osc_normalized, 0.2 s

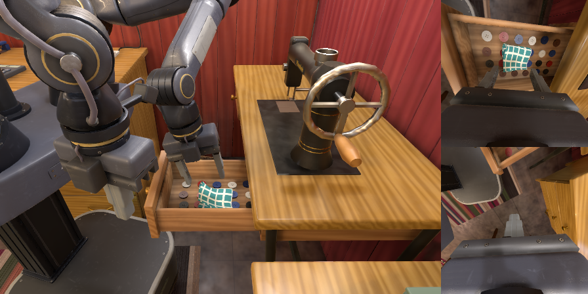R 358 -156 841, 0 0 -100, 100 -8 0, 0. L 403 62 728, 23 7 -97, 93 26 24, 69. Camera 559 -362 1130, -22 78 -58, 96 27 0

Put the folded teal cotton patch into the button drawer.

[-0.085, 0.069, -0.091, 0.001, 0.001, 0.111, 1.00, 0.000, 0.000, 0.000, 0.000, 0.000, 0.000, -0.26]
